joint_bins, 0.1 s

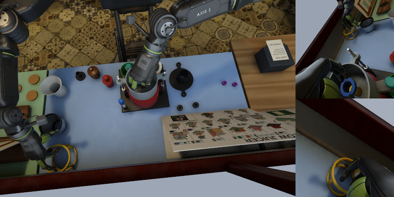R joints 92 40 -108 43 111 -47 2, 678 -380 863, -7 15 -99, 100 -2 -8, 91, tips 15 -12 123, 21 59 125, 4 128 120, -12 59 122, -28 76 109. L joints 107 29 -99 106 80 -56 41, 480 -5 972, 0 1 -100, -74 68 1, 35, tips 16 -20 124, 24 -70 125, 6 -70 125, -10 -43 56, -22 -42 51. Torso joints 353. Base. Camera 722 1 1513, -29 2 -96, 13 99 -2

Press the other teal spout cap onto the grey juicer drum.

128 128 128 128 128 128 128 242 128 128 128 128 128 128 128 128 128 128 128 128 128 128 128 126 128 127 128 126 129 129 54 128 128 128 128 128 128 128 128 128 128 128 128 128 128 128 128 128 128 128
